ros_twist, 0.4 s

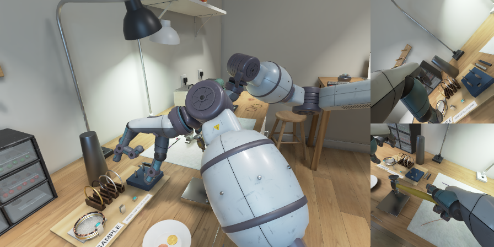R 766 -51 112, -30 22 -93, 95 4 -30, 0, tips 83 118 98, 32 59 91, 7 57 83. L 914 251 151, 35 36 -87, -93 4 -36, 55, tips 21 -7 154, 21 -109 155, 8 -54 93. Base. Camera 601 559 426, 42 -82 -38, -90 -44 -6

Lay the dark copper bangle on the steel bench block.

right_twist: {linear: {x: 0.000, y: 0.000, z: 0.000}, angular: {x: 0.00, y: 0.00, z: 0.00}}
right_gripper: {position: 0.000}
right_thumb: {thumb_x: 0.000, thumb_y: 0.000, thumb_z: 0.000}
right_index: {index_x: 0.000, index_y: 0.000, index_z: 0.000}
right_middle: {middle_x: 0.000, middle_y: 0.000, middle_z: 0.000}
left_twist: {linear: {x: 0.206, y: 0.024, z: -0.050}, angular: {x: 0.37, y: 0.19, z: 0.18}}
left_gripper: {position: 0.056}
left_thumb: {thumb_x: -0.001, thumb_y: 0.028, thumb_z: -0.002}
left_index: {index_x: -0.001, index_y: -0.030, index_z: -0.003}
left_middle: {middle_x: 0.000, middle_y: 0.000, middle_z: 0.006}
cmd_vel: {linear: {x: 0.000, y: 0.000}, angular: {z: 0.000}}
